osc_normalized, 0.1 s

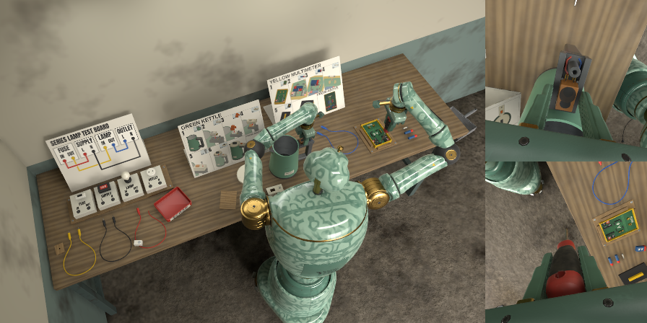R 351 -389 419, 0 0 -100, 100 -2 0, 32. L 487 -74 200, -1 0 -100, -98 -18 1, 36. Base. Camera -588 352 1862, 52 -6 -85, -17 -99 -3

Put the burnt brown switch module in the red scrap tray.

[0.000, 0.000, 0.000, 0.000, 0.000, 0.000, 1.00, 0.000, 0.000, 0.000, 0.000, 0.000, 0.000, 1.00, 0.000, 0.000, 0.000]
